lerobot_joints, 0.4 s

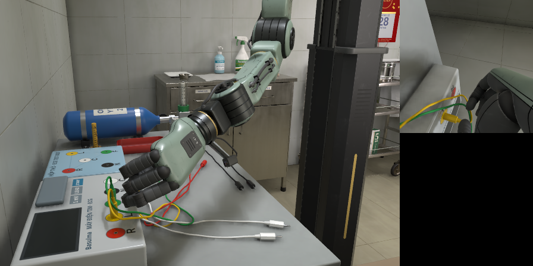R joints -57 8 69 -65 -26 3, 515 441 115, 86 -14 -49, 17 99 1, 9, tips 23 36 129, 23 77 131, 8 52 90, -14 48 80. Torso joints 841. Base. Camera 470 1000 385, -15 -95 -29, -99 15 0
{"j1.pos": -57.2, "j2.pos": 8.1, "j3.pos": 68.6, "j4.pos": -65.5, "j5.pos": -26.4, "j6.pos": 3.0, "grip.pos": 8, "thumb_x.pos": 22.7, "thumb_y.pos": 36.3, "thumb_z.pos": 128.9, "index_x.pos": 23.4, "index_y.pos": 76.7, "index_z.pos": 130.7, "middle_x.pos": 7.9, "middle_y.pos": 52.3, "middle_z.pos": 89.5, "ring_x.pos": -13.5, "ring_y.pos": 48.4, "ring_z.pos": 79.9, "t1.pos": 840.7, "forward.pos": 0.0, "left.pos": 0.0, "turn_left.pos": 0.0}

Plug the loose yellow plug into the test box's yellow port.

{"j1.pos": -57.7, "j2.pos": 7.6, "j3.pos": 70.0, "j4.pos": -64.4, "j5.pos": -27.3, "j6.pos": 1.8, "grip.pos": 8, "thumb_x.pos": 22.7, "thumb_y.pos": 36.2, "thumb_z.pos": 128.9, "index_x.pos": 23.3, "index_y.pos": 76.9, "index_z.pos": 130.7, "middle_x.pos": 7.9, "middle_y.pos": 52.4, "middle_z.pos": 89.7, "ring_x.pos": -13.5, "ring_y.pos": 48.1, "ring_z.pos": 79.8, "t1.pos": 840.7, "forward.pos": 0.0, "left.pos": 0.0, "turn_left.pos": 0.0}
